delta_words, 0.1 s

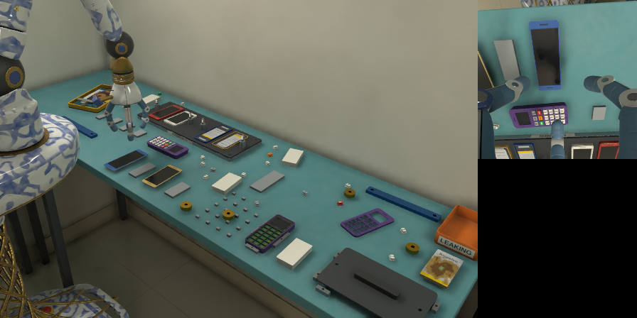R -308 623 1209, 0 100 0, -28 0 96, 76, tips 0 -46 147, 40 23 147, -40 23 147. Base. Camera 1516, 1 51 86, 100 -2 0

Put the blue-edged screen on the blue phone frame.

R left 12 down 21 near 21 ccw 18 open 1t500500499i501500500m500499500 B500500500
